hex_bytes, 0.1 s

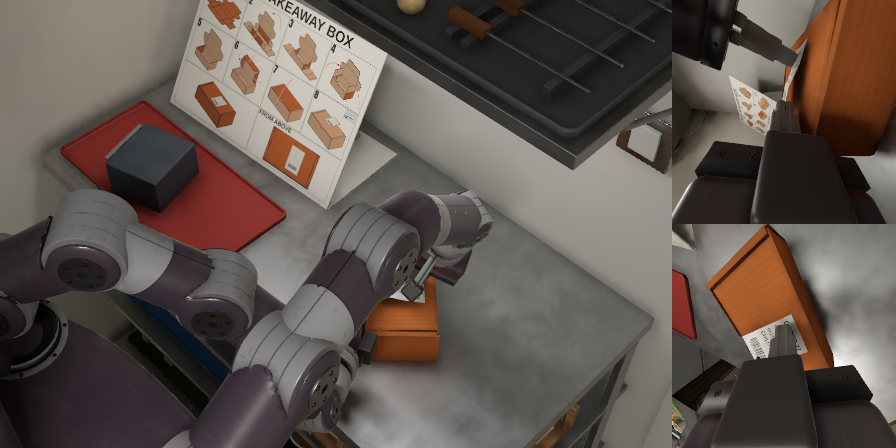R 119 1220 966, -22 93 29, 90 31 -29, 0. L 42 1222 928, 34 11 93, -4 99 -10, 0. Base. Camera 1311, 0 75 66, 100 0 0

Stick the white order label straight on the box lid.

7FE808814800800800FFF7FE7F37FF800800800D46800800800
